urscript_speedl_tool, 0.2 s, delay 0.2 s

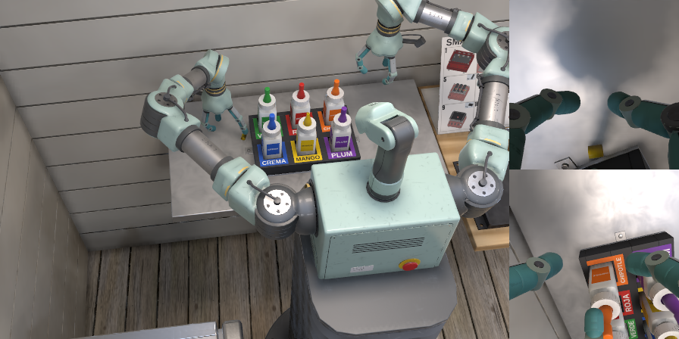R 315 1260 1229, -1 100 1, -60 0 -80, 60, tips 0 -38 146, 33 19 146, -33 19 146. L -136 1455 1210, 0 100 0, -16 0 99, 68, tips 0 22 146, 19 -11 146, -71 -41 147. Base. Camera 1497, -2 81 58, 100 2 0

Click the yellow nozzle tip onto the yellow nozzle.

speedl(in_tool([0.000, 0.000, 0.000, 0.00, 0.00, 0.00]), a=5) # right
rq_move(146) # right
set_thumb([0.000, 0.000, 0.000]) # right
set_index([0.000, 0.000, 0.000]) # right
set_middle([0.000, 0.000, 0.000]) # right
speedl(in_tool([0.000, -0.002, 0.029, 0.00, 0.00, 0.00]), a=5) # left
rq_move(133) # left
set_thumb([0.000, 0.000, 0.000]) # left
set_index([0.000, 0.000, 0.000]) # left
set_middle([0.000, 0.000, 0.000]) # left
set_base([0.000, 0.000, 0.00])
